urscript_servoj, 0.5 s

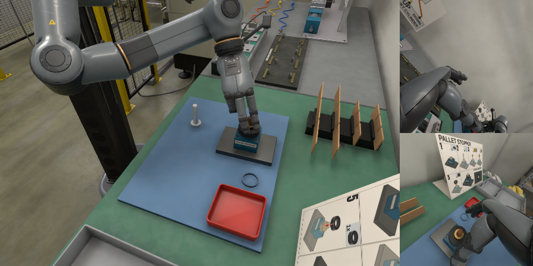R joints 6 51 -22 119 16 -103 126, 506 -376 1005, 27 11 -96, 3 -99 -11, 96, tips 17 -13 122, 29 106 123, 6 107 125, -13 40 67. L joints -29 63 -11 120 4 38 137, 423 214 1155, 4 -99 16, -100 -4 0, 96, tips 17 13 122, 29 -106 123, 6 -107 125, -18 -107 121. Torso joints 783. Base. Camera 445 -858 1379, -9 72 -69, 99 10 -3
servoj([0.0982, 0.8965, -0.3845, 2.0772, 0.2738, -1.7999, 2.1936]) # right
rq_move(0) # right
set_thumb([0.017, -0.013, 0.122]) # right
set_index([0.029, 0.106, 0.123]) # right
set_middle([0.006, 0.107, 0.125]) # right
set_ring([-0.013, 0.040, 0.067]) # right
servoj([-0.5060, 1.1061, -0.1997, 2.0927, 0.0684, 0.6573, 2.3930]) # left
rq_move(0) # left
set_thumb([0.017, 0.013, 0.122]) # left
set_index([0.029, -0.106, 0.123]) # left
set_middle([0.006, -0.107, 0.125]) # left
set_ring([-0.018, -0.107, 0.121]) # left
set_torso([0.783])
set_base([0.000, 0.000, 0.0000])

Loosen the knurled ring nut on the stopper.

servoj([0.4572, 0.9913, -0.7036, 1.8710, 0.5933, -2.0040, 2.3319]) # right
set_index([0.029, 0.106, 0.124]) # right
set_ring([-0.013, 0.040, 0.068]) # right
servoj([-0.5116, 1.1064, -0.1953, 2.0971, 0.0679, 0.6584, 2.3924]) # left
set_base([0.000, 0.000, 0.0003])
